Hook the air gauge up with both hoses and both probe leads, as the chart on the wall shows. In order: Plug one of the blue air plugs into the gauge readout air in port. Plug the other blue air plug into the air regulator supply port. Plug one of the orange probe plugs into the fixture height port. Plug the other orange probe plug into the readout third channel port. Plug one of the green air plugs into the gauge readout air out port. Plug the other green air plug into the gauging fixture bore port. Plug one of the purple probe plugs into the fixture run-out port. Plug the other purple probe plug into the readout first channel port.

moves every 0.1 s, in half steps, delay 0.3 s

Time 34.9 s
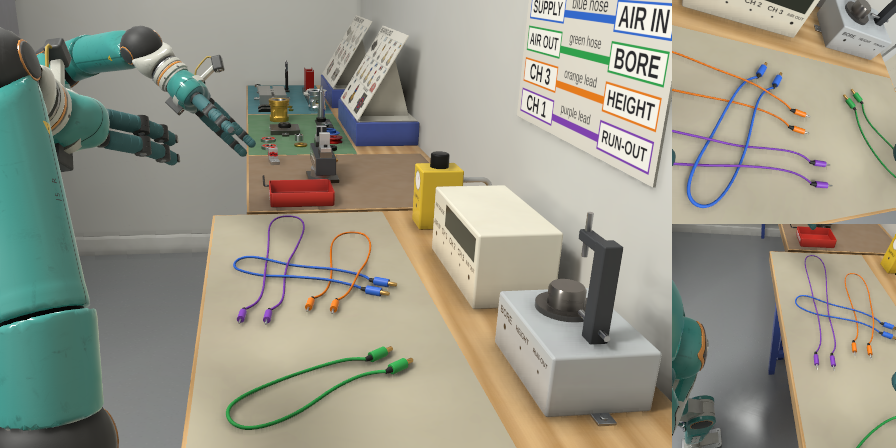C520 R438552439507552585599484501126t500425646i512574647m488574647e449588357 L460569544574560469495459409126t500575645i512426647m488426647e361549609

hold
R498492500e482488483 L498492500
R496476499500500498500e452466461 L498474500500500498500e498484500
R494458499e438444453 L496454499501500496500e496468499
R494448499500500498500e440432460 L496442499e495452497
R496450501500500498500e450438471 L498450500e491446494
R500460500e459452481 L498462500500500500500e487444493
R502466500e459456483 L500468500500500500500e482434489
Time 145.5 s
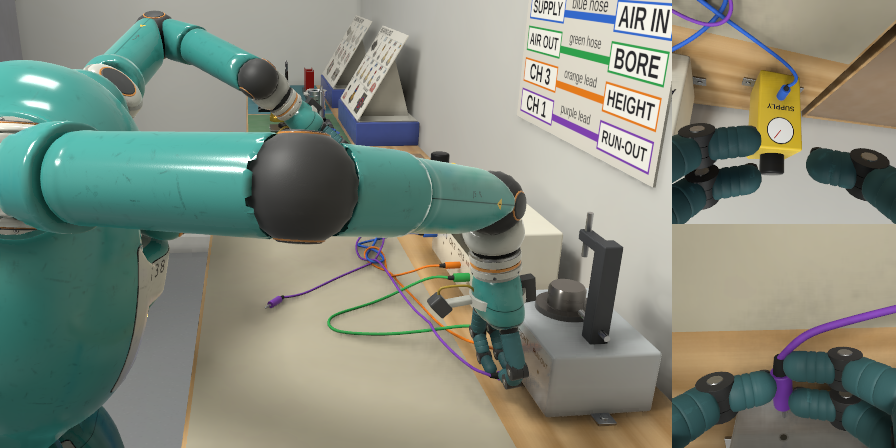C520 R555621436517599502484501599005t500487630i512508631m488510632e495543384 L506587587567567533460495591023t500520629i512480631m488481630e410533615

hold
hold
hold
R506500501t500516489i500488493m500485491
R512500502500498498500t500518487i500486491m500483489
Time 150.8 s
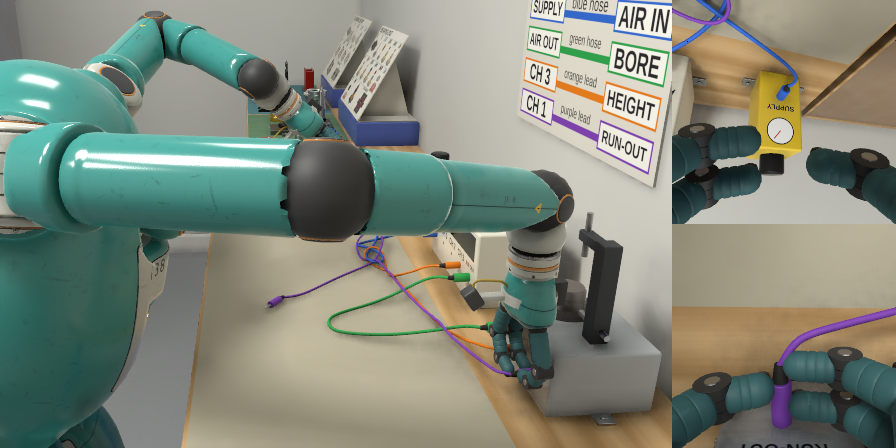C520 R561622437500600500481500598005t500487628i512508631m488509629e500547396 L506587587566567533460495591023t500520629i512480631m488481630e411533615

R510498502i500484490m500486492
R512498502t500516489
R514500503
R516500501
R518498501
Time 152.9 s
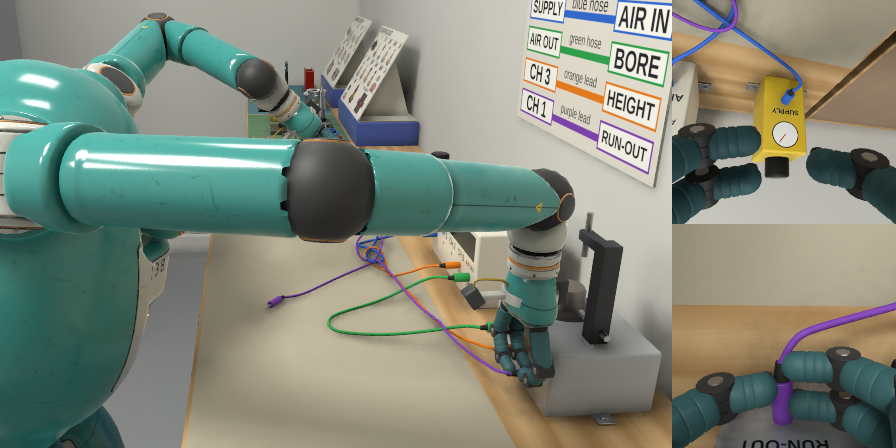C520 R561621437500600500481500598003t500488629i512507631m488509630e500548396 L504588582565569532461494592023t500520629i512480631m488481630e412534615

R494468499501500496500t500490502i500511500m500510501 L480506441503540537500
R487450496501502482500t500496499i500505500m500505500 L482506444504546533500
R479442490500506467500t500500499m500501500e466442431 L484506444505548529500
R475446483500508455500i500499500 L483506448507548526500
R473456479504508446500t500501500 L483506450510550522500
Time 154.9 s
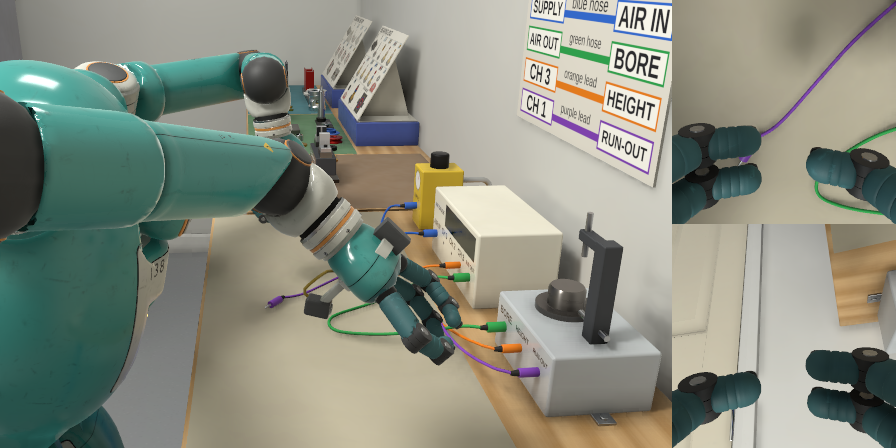C520 R531587398573567486515504599024t500479630i512519630m488520631e449529346 L484600521516599499598484491023t500520629i512480631m488481630e460550596

L483550448500546512500
R500500500 L490552468499532508500
L496548487497518506500
L498530498498508502500
hold
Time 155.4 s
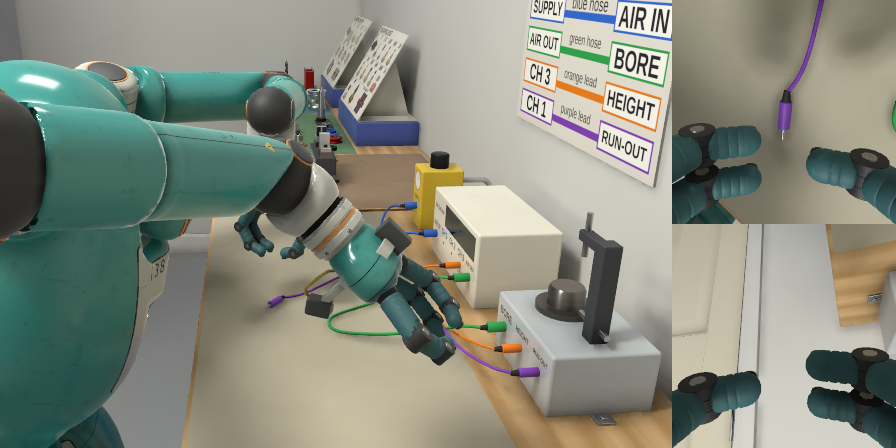C520 R531587398573567486515505599024t500479630i512519630m488520631e449529346 L479609507502600501585498448023t500520629i512480631m488481630e473557581

L500500500
hold
L502504500
L505526505500502500500e495508505
L508552510500504500500e488522510
L506558509500504500500
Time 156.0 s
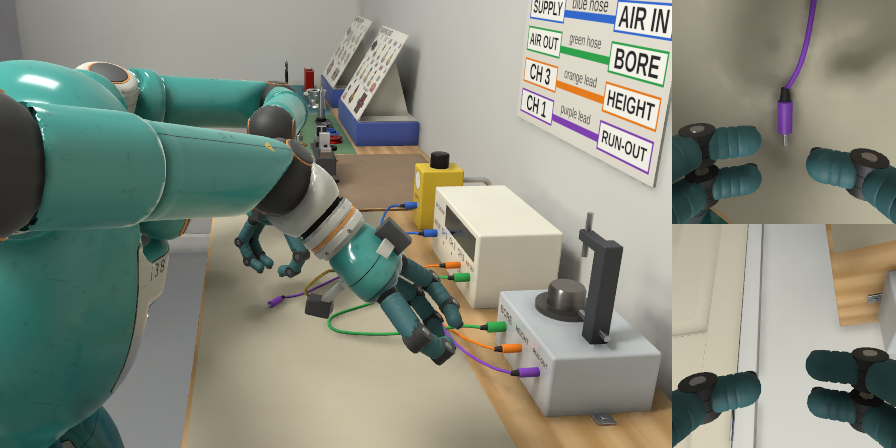C520 R531587398573567486515505599024t500479630i512519630m488520631e448529346 L479616505500600500581500441023t500520629i512480631m488481630e474562580

L503552505
L502540502
L500526500
L500514500
hold
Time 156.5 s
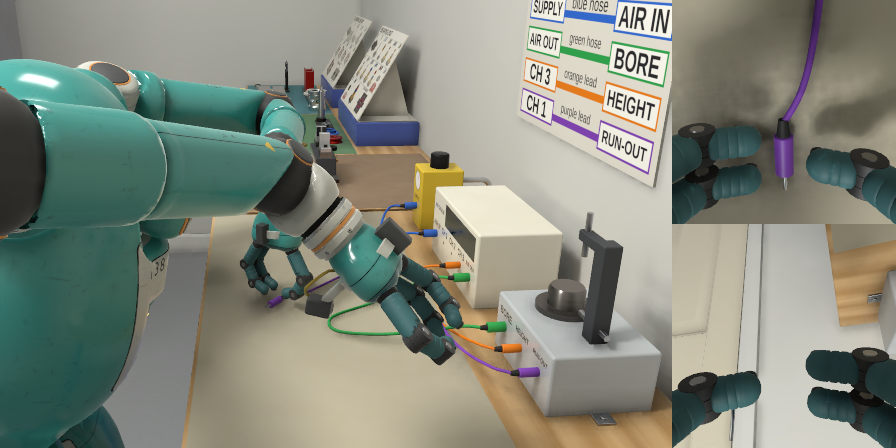C520 R531587398573567486515505599024t500479630i512519630m488520631e449529346 L480628507500600500579500439023t500520629i512480631m488481630e471568582

Li500500501
hold
Lt500498501i500503501m500503501
Lt500496501i500504501m500504501
Li500504501m500504501
Lt500496500i500504500m500505500
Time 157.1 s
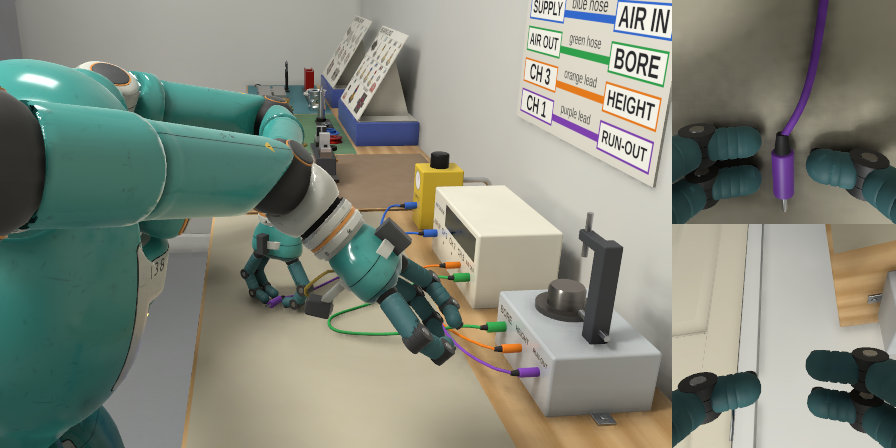C520 R531587398573567486515505599024t500479630i512519630m488520631e449529346 L480631507500600500579500439023t500520629i512480630m488481630e471569582

Li500504500m500505500
Lt500497500i500504500
Li500504501m500504501
Lt500497501i500504501m500504501
Lt500497501i500504501m500501501
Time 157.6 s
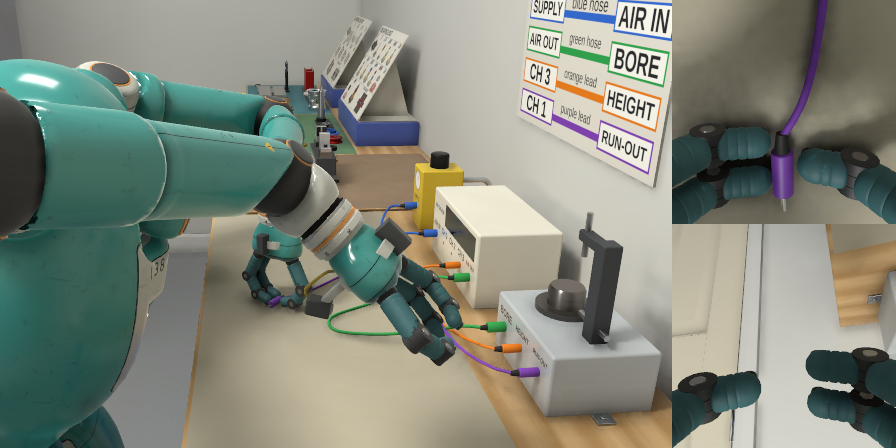C520 R531587398573567486515505599024t500479630i512519630m488520631e449529346 L480631507501600500579499439012t500515629i512486630m488487630e471570582

Lt500502501i500504501m500499501
Lt500497498i500502499m500503499
Lt500493495i500505496m500507496
L500504502t500488493i500508495m500510495
L500488500
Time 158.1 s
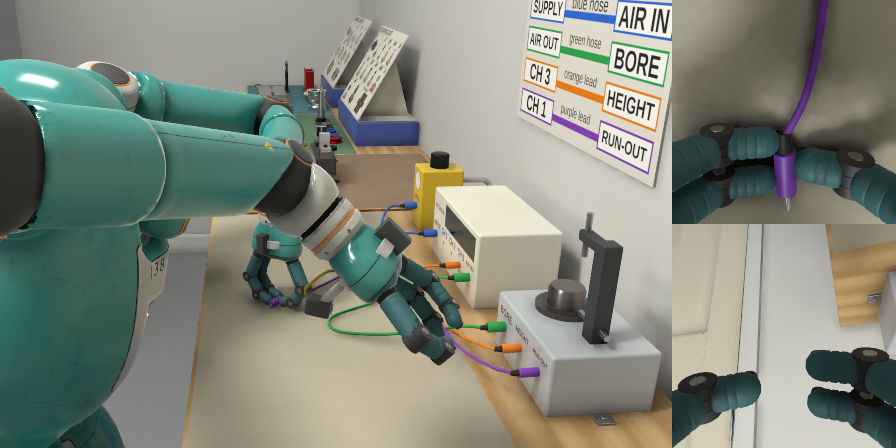C520 R531587398573567486515505599024t500479630i512519630m488520631e449529346 L480631507501600500579499439007t500514629i512490630m488489630e471569582

L502468500t500489494i500508496
L505440505500488500500i500509496m500510495
L510420510498474498500t500489494
L521420518497462493500
L530434526494452489500
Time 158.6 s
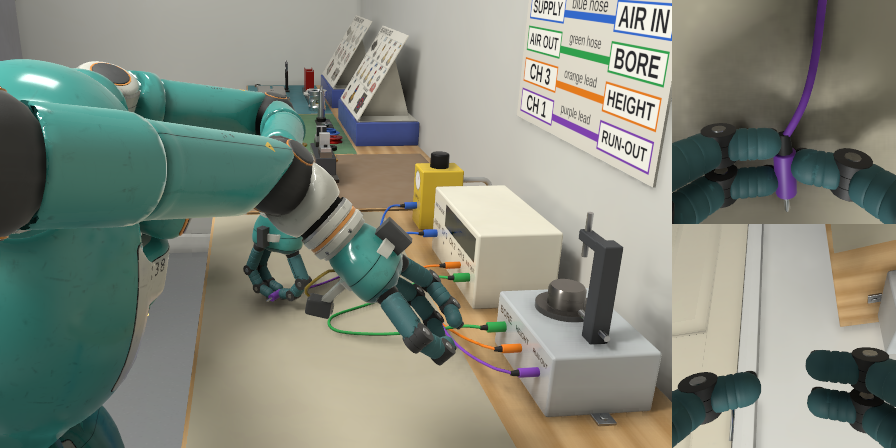C520 R531587398573567486515505599024t500479630i512519630m488520631e449529346 L480626507500600500580500440005t500512628i512490629m488490630e471568582

L535450529489448480500
L537466531489448474500
L537478531485450471500
L537484531483450469500
L537486531481450472500
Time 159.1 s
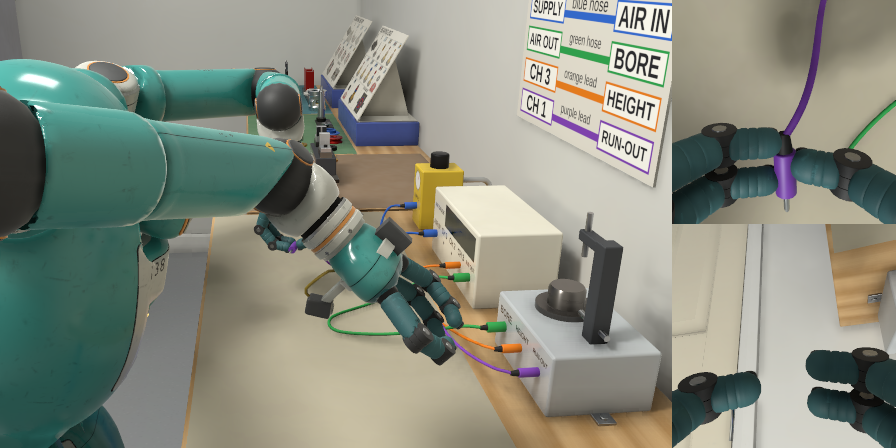C520 R531587398573567486515505599024t500479630i512519630m488520631e449529346 L488608514514599496596485478004t500512628i512491630m488490630e468557589

L539490533480450476500
L541494534478448478500
L541498532477448480500
L541500532475448481500
L541502534473448481500
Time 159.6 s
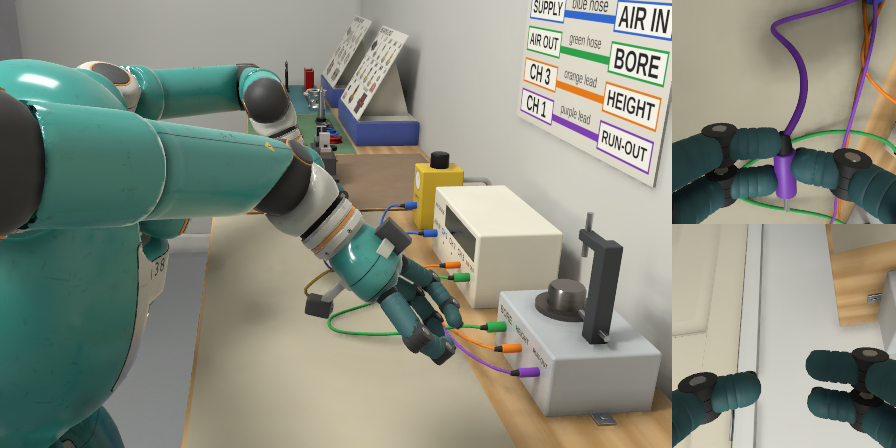C520 R531587398573567486515505599024t500479630i512519630m488520631e448529346 L499603523542590493587461529004t500512628i512491630m488490630e458556598

L543506534472450485500
L545510535473450491500
L546512535475450504500
L547514533474452518500
L547514531478456531500
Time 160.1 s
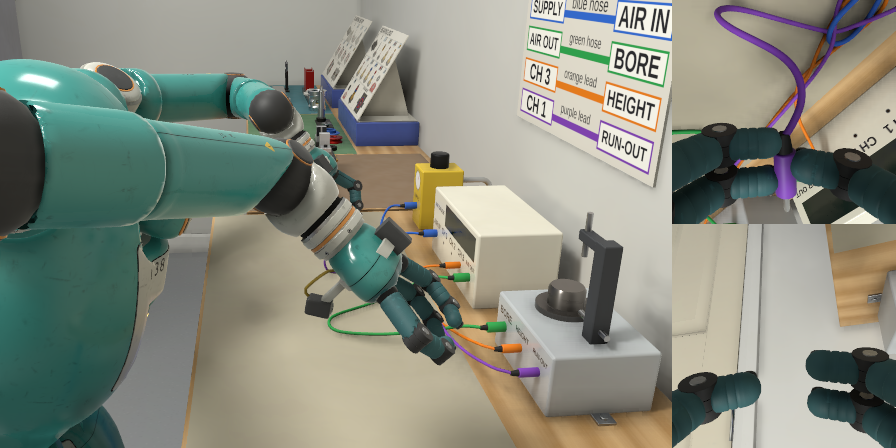C520 R531587398573567486515505599024t500479630i512519630m488520631e449529346 L511604532559581497555463575004t500512628i512491630m488490630e450561604

L546514529483460540500
L546516527486462544500
L546520525487464547500
L547524523491468547500
L547530521494470546500
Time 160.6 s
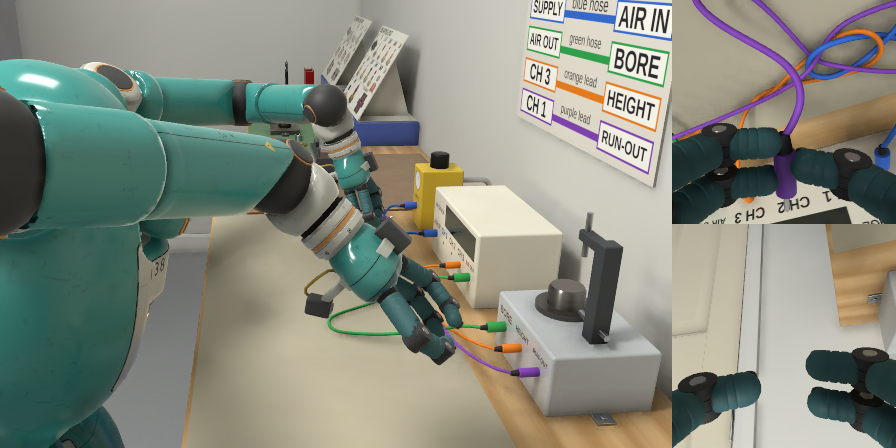C520 R531587398573567486515505599024t500479630i512519630m488520631e449529346 L523608541537593502522490597004t500512628i512491630m488490630e455564600

L548538515496478532500
L549544509500486512500
L543534508
L535516506
L522506504
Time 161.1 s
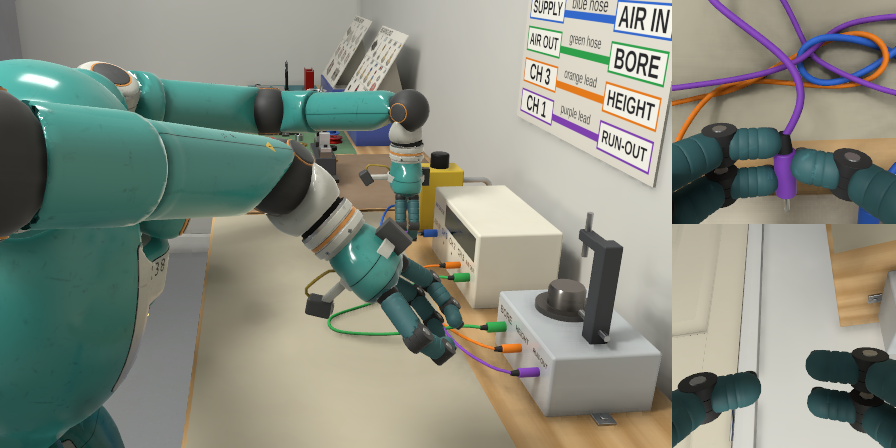C520 R531587398573567486515505599024t500479630i512519630m488520631e449529346 L535617546500600499497501600004t500512628i512491630m488490630e469566585

hold
L500500500
hold
Lt500488493i500510495m500512494
L504502503t500484490i500513493m500514492
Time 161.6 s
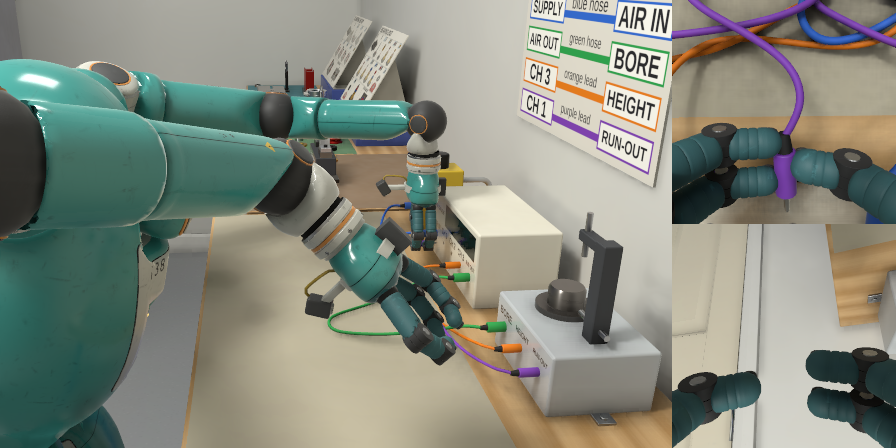C520 R531587398573567486515505599024t500479630i512519630m488520631e449529346 L542620547500600500495500600004t500512628i512491630m488490630e473567579

L509504508500502502500t500484489i500514492m500515491
L511504506
L511502504t500484489
L512500502
L512498500
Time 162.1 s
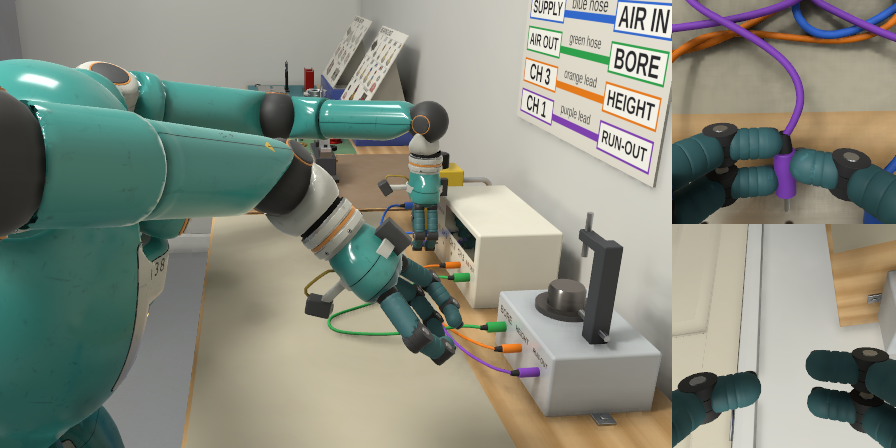C520 R531587398573567486515505599024t500479630i512519630m488520631e449529346 L543621548499600500496500600004t500511628i512491630m488490630e474567578

L514498501
L514500503
L508500501
hold
hold
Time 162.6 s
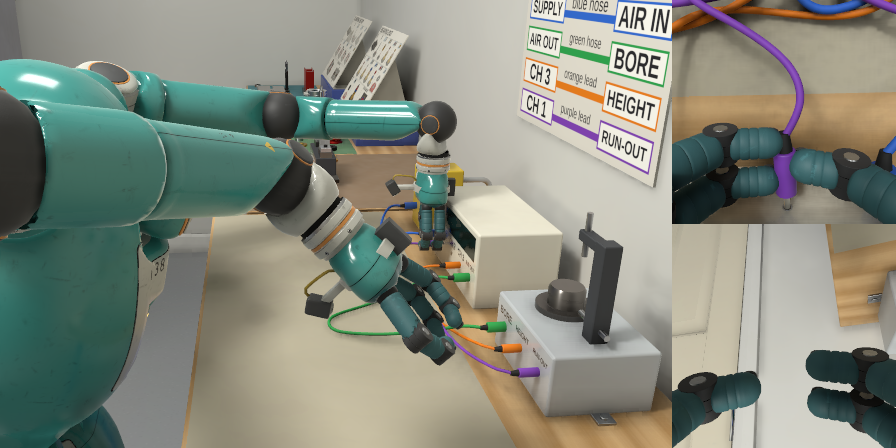C520 R531587398573567486515505599024t500479630i512519630m488520631e449529346 L546621549499600500496500600003t500511628i512491630m488491630e476566575

L508500501
L514500501
L516500501
L516500501
L518500501
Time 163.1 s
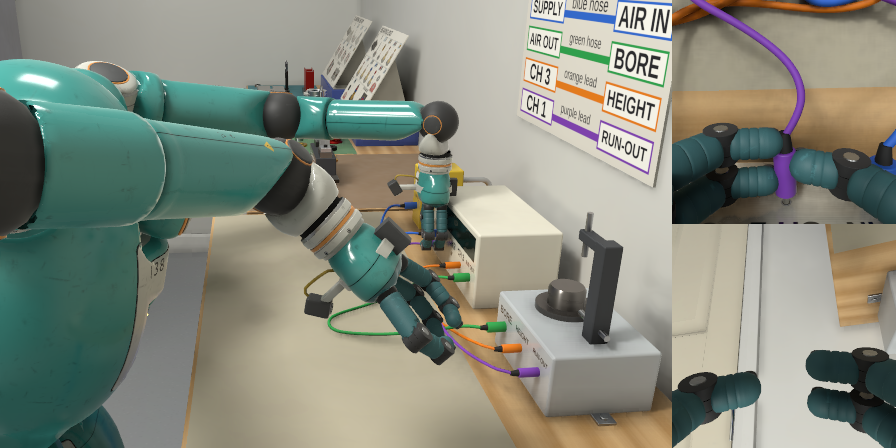C520 R531587398573567486515505599024t500479630i512519630m488520631e449529346 L547621549499600500496500600003t500511628i512491630m488491630e476566574

L520500502
L518500501
hold
hold
hold
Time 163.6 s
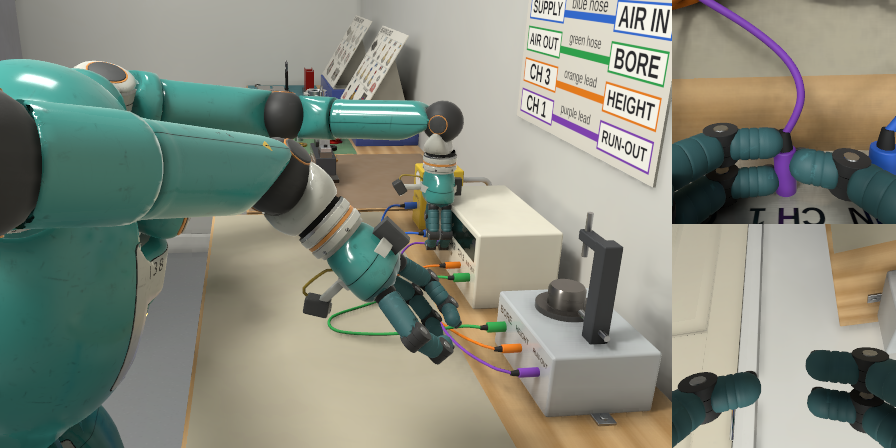C520 R531587398573567486515505599024t500479630i512519630m488520631e449529346 L549621549500600500496500600003t500512628i512491630m488491630e478565571

L508502501
L504502501
L500502500
L498502500
L498502500
hold
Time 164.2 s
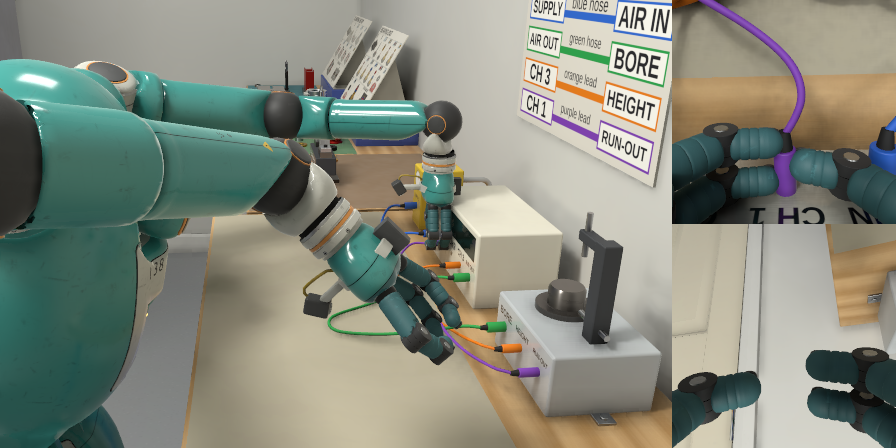C520 R531587398573567486515505599024t500479630i512519630m488520631e449529346 L549621549500600500496500600003t500512628i512491630m488491630e477565572

hold
L500502498t500486490i500512493m500513492
L503502496t500494496i500503497m500504497
Lt500505501i500493500m500494500
L501500496t500509502i500489501m500490500
L498486498t500510502i500489501m500489500
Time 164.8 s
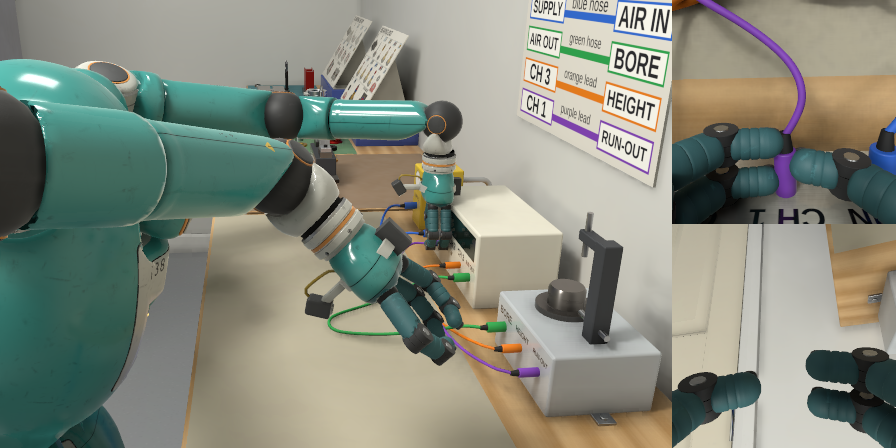C520 R531587398573567486515505599024t500479630i512519630m488520631e449529346 L549621549500600500496500600003t500512629i512491630m488491630e477565572

L494470499500500498500t500508501i500493501m500493500
L486450499501500486500t500503499i500498500m500497500
L476442498501500472500t500499499e460484574
L467446500503500460500e444486585
L464456497504500454500
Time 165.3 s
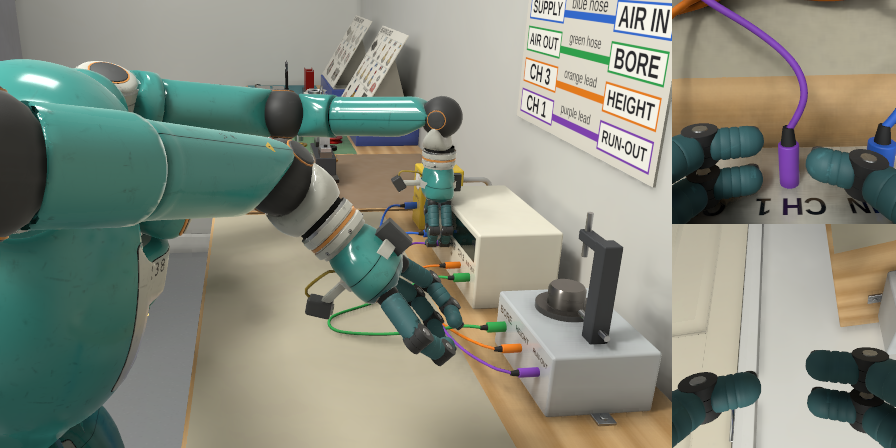C520 R531587398573567486515505599024t500479630i512519630m488520631e449529346 L548617549501600500496500600024t500521630i512481630m488480630e477564573

L458456496503500450500
L446460494501500447500
L436454492501500447500
L426454491503500452500
L428460491504502458500
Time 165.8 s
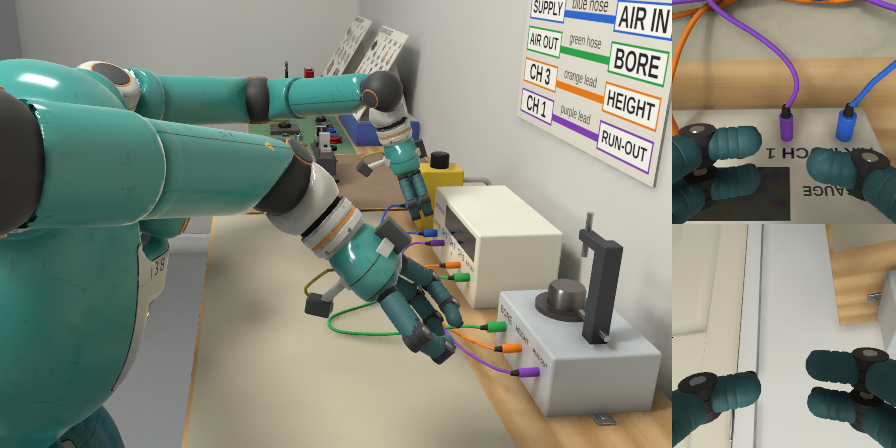C520 R531587398573567486515505599024t500479630i512519630m488520631e449529346 L540603548539592504495498600023t500521629i512480630m488480630e462562594

L440468493502502468500
L458480494501500482500
L482492497
L498498500500500500500
L502500500
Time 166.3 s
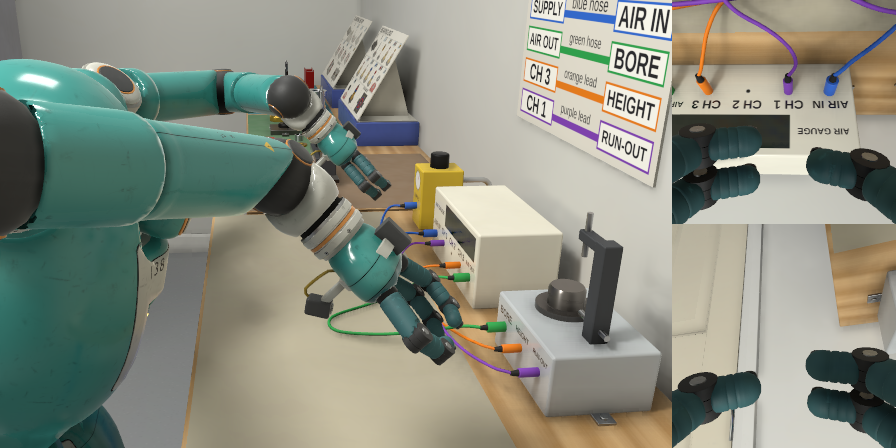C520 R531587398573567486515504599024t500479630i512519630m488520631e448529346 L523591546574567505495498600023t500521629i512480630m488480630e443560608

hold
hold
hold
hold
hold
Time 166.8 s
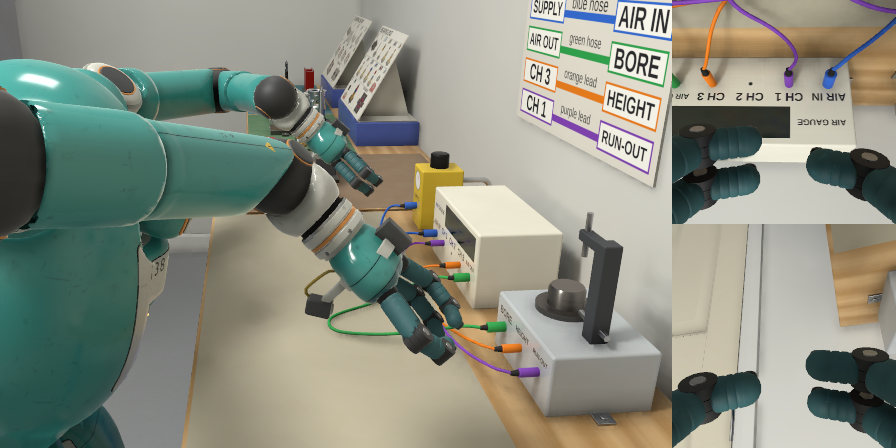C520 R531587398573567486515505599024t500479630i512519630m488520631e449529346 L521590546576565506495497600023t500521629i512480630m488480630e442560608

hold
hold
hold
hold
hold
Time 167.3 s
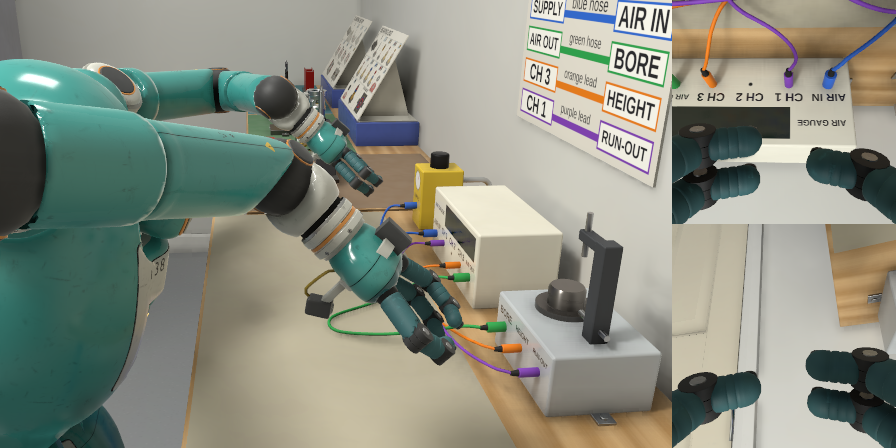C520 R531587398573567486515505599024t500479630i512519630m488520631e449529346 L521590546576565506495497600023t500521629i512480630m488480630e442560608

done
